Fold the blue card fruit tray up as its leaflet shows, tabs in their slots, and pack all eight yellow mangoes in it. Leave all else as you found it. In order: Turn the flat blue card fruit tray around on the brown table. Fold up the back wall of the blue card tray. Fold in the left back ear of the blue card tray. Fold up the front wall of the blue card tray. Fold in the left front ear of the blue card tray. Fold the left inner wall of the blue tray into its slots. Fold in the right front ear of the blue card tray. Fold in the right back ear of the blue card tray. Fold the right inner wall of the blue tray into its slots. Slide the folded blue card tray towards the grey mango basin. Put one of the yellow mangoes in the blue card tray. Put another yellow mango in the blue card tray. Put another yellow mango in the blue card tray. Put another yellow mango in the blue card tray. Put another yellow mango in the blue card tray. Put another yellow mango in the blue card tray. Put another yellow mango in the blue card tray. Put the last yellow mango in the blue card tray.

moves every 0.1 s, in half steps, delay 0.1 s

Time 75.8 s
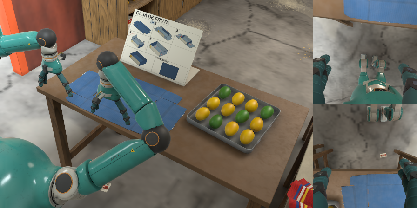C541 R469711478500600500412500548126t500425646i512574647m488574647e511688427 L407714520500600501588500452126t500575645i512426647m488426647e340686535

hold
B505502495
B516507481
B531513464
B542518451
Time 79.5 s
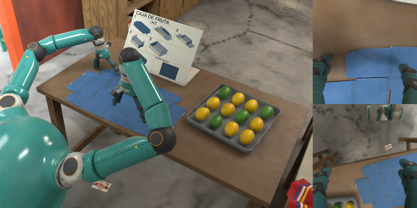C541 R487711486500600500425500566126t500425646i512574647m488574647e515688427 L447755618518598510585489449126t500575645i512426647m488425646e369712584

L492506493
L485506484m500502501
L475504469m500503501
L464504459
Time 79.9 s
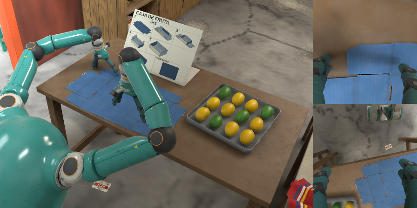C541 R487711486500600500425500566126t500425646i512574647m488574647e515688427 L445755616518598510585490449126t500575645i512426647m488424646e366712584

L462504454
L461504451m500504502
L461504449
L462504452
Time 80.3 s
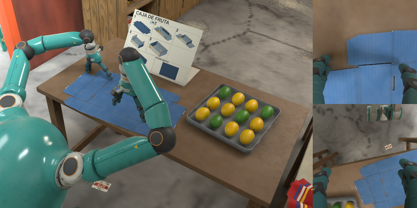C541 R487711486500600500425500566126t500425646i512574647m488574647e515688427 L436755606518598511585490449126t500575645i512426647m488425646e355711584

L471504464
L481500478m500504501
L494478493
L502452505m500504501
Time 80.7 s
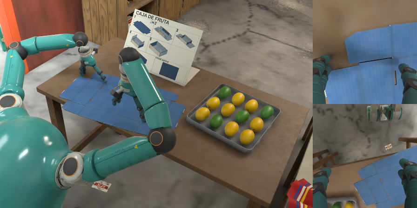C541 R487711486500600500425500566126t500425646i512574647m488574647e515688427 L431754599518598510585489449126t500575645i512426647m488427647e348711583

L502428505m500499500
L501414498m500497499
L498408493e517464489
L498414493
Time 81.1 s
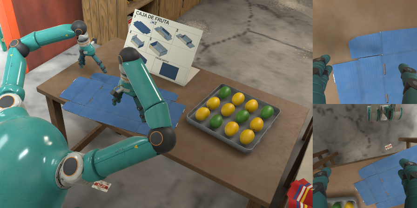C541 R487711486500600500425500566126t500425646i512574647m488574647e515688427 L431738600519598509585488449126t500575646i512426647m488427647e351708582

L500446496
hold
L500500500
hold
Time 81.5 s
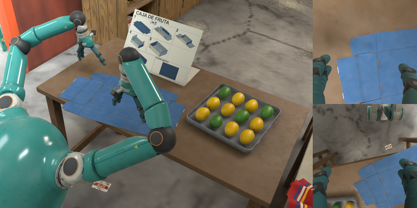C541 R487711486500600500425500566126t500425646i512574647m488574647e515688427 L431728599519598509585488449126t500575646i512426647m488426647e353703580

B499500501
B492499504
B479498510
B465497517
B453495524
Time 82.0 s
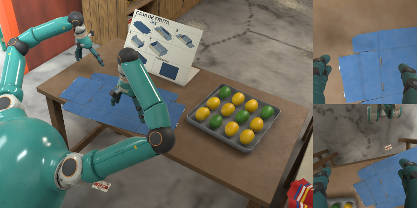C541 R485711485500600500424500565126t500425646i512574647m488574647e513688425 L427729597518598509586489450126t500575646i512426647m488426647e349703577

B445494528
B442494529
B442494529
B447494527
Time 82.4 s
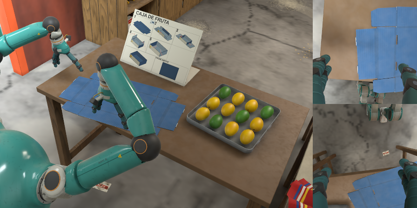C541 R467711473500600500419500559126t500425646i512574647m488574647e501688417 L401728580518598511590488457126t500575646i512426647m488426647e325703555

B455495523
B468497517
B481499510
hold
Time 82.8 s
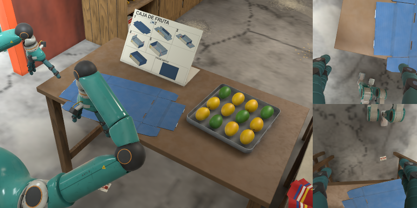C541 R453711462500600501415500553126t500425646i512574647m488574647e491688409 L380728564517598513592488464126t500575646i512426647m488426647e306703533

hold
hold
hold
hold
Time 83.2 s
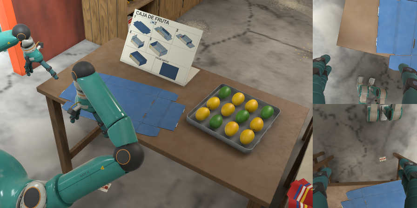C541 R453711462500600500415500553126t500425646i512574647m488574647e491688408 L379729564517598512593488464126t500575646i512426647m488426647e305703532

hold
hold
R500498500 L500496500
R499486497e498488499 L499486497e505502504
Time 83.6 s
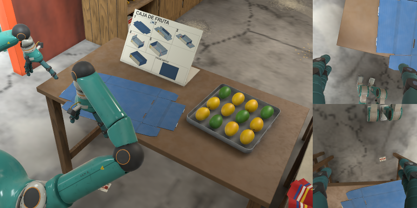C541 R452711462500600500415500553126t500425646i512574647m488574647e491688408 L378728563517598512593488464126t500575646i512426647m488426647e305703532

R499470497e495472496 L499470497e508498507
R498458499e493460495 L498456499e511488506
R498450499e493454497 L500448500e514478503
R498450499501500498500e493456497 L502452501502500501500e513472500
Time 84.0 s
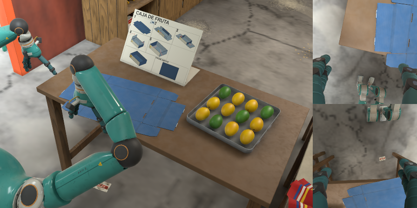C541 R452703461500600500415500553126t500425646i512574647m488574647e490683408 L378720563517598512593488464126t500575646i512426647m488426647e307701533

R500456500e493458495 L502456501e509470499
R502462501500500500500e495462496 L500462500500500500500e505472498
R502462501e495462496 L500462500e507472498
R500462500e495462496 L500462500e507472498
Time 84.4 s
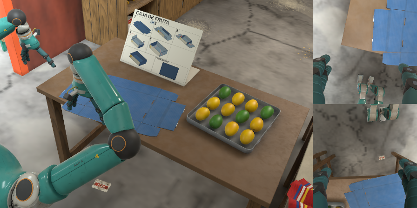C541 R452693461500600501415500553126t500425646i512574647m488574647e488673407 L378711563517598513593488464126t500575646i512426647m488426647e309695533

R500462500e495462496 L499464502e507472498
R501464503e496464499 L502466501e509474499
R501472503e499466497 L502474501e506478500
R501486503e501478496 L501488503e504490501
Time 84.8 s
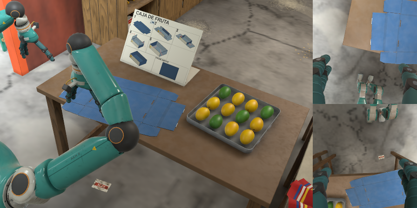C541 R452685461500600501415500553126t500425646i512574647m488574647e487665406 L378703563517598513593488464126t500575646i512426647m488426647e311689533

hold
R500502500499500502500
R500500500 L500500500
hold
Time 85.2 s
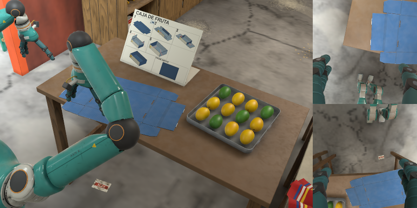C541 R452685462500600500415500553126t500425646i512574647m488574647e487662406 L378702563517598513593488464126t500575646i512426647m488426647e311688533

Rt500501500i500499500m500499500
R489524519507510503500t500510500i500490500m500490500 L495518496495498496500e480500497
R472558547520526510500t500512500i500488500m500488500 L490544492491498490500e456514497
R462578563527534512500t500511500i500489500m500489500 L488558491490498486500e446528497
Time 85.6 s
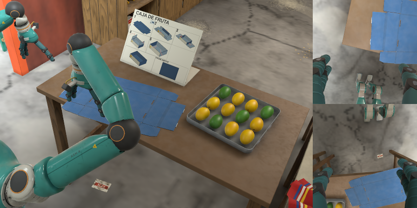C541 R451689465498600505418496557120t500431646i512568647m488568647e487663406 L378705563519598511593486465126t500575646i512426647m488426647e309688533

R459580566529534515500t500508499i500490499m500490499 L488562491490496486500e446530495
R459582566529536515500t500506500i500489500m500489500 L486562491488496485500e444526490
R460582566529536515500t500506500i500489500m500489500 L486562491488496485500
R460580566529536515500t500506500i500488500m500488500 L486562491490496486500
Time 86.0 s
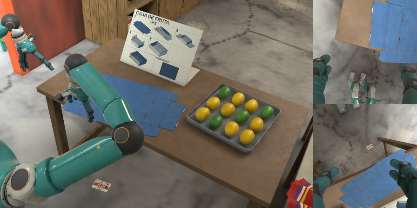C541 R442707479492596526437475574096t500441646i512554647m488554647e490667406 L375719561529595504591473469126t500575646i512426647m488426647e297694531

R460580566529536513500t500507500i500489500m500489500 L486560491490498486500
R459582566529536513500t500508500i500489500m500489500 L486562491488498485500
R459582566529536515500t500508500i500488500m500488500e494516551 L486562491488496485500
R458582568529534515500t500509500i500489500m500489500 L488562491490496486500
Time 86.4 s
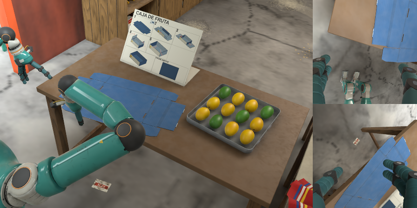C541 R433724494493588547462454580075t500449646i512541647m488541647e491672414 L373733558540592497588461474126t500575646i512426647m488426647e287699528

R459582566529534513500t500509500i500495500m500495500 L488562491490496486500
R458584568531536514500t500509500i500495500m500495500 L486562491490498486500
R458582568531536514500t500510500 L486562491490498486500
R460578566529532513500t500504499i500494499m500494499 L488556491490496488500
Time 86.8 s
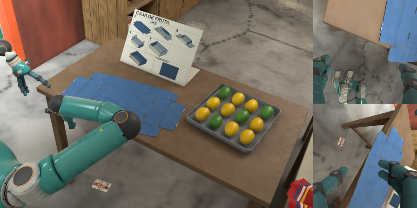C541 R423742509500575566488435575056t500460646i512533647m488533647e487679431 L371746556549587492584450479126t500575646i512426647m488426647e278702524

R466572564526528512500t500501500i500499500m500499500 L490550492492496488500
R478560558516520508500t500504499i500497499m500497499e466564564 L493534495495498492500
R493548553509510503500t500515497i500491498m500491498e475542538 L497516497
R501530537t500504500i500501500m500501500 L498504499
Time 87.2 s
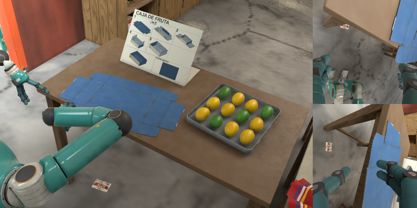C541 R417756522507566575505424565048t500465645i512530646m488530646e479695449 L369755555556582488580443484126t500575646i512426647m488426647e274703521

hold
R499502502
hold
hold
hold
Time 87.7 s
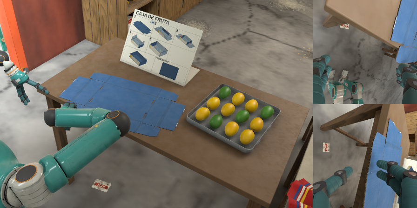C541 R418759526507565576506424564046t500468645i512531646m488531646e478698451 L369756555556582488580443484126t500575646i512426647m488426647e274703521

hold
L502498501
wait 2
R503500520t500502500i500499500m500499500
R505498538t500505500i500495500m500495500
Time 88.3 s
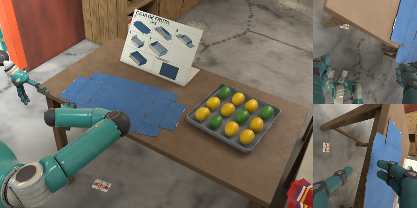C541 R418759526507565576506424564046t500468645i512531646m488531646e478698451 L369755555556582488580443484126t500575646i512426647m488426647e274703521

R504500546
R504500542t500505500i500495500m500495500
R502500524t500505500i500495500m500495500
R501498509t500505500i500495500m500495500
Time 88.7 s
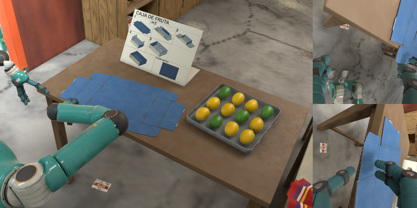C541 R419759534508565576506424564037t500472645i512526646m488526646e476699454 L369755555556582488580443484126t500575646i512426647m488426647e274703521

Rt500505500i500495500m500495500
Rt500505500i500495500m500495500
Rt500499500i500495500m500495500
Rt500498500i500496500m500496500
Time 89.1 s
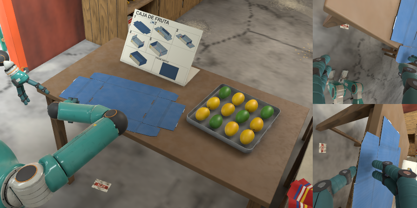C541 R419759536507565576506424564026t500478646i512521646m488521646e475699454 L369755555556582488580443484126t500575646i512426647m488426647e274703521

Rt500498500i500495500m500495500
Ri500495500m500495500
hold
Ri500495500m500495500
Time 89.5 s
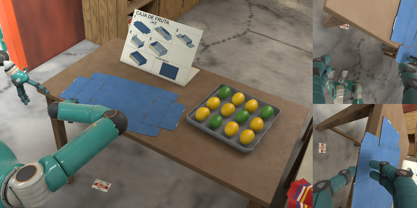C541 R419759536507564576506424564023t500476646i512516646m488516646e475699454 L369755555556582488580443484126t500575646i512426647m488426647e274703521

Ri500495500m500495500
Ri500495500m500495500
Ri500495500m500495500
R500498496500498500500i500495500m500495500
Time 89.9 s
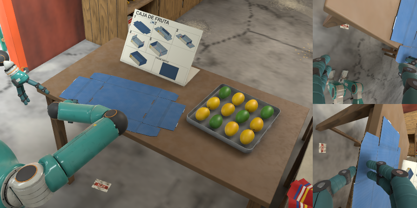C541 R419759536507564576506424564017t500476646i512510647m488510647e475699454 L369755555556582488580443484126t500575646i512426647m488426647e274703521

R501494468500486500500i500495500m500495500e528486472
R503490439500472500500t500509498i500495498m500495498e547482447
R508490428500464500500t500521492i500487493m500487493e558484430
R511494430499464502500t500532485i500479488m500479488e555482422 Le500498500
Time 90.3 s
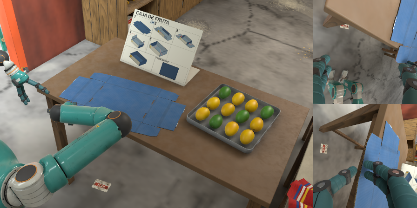C541 R419758529499564577499423564010t500478645i512505646m488505646e481697448 L369755555556582488580443484126t500575646i512426647m488426647e274703521

R512496432499464502500t500501502i500502502m500502502
R516500433500462500500t500495505
R521502437500462500500t500496505
R524502441498462499500t500501502
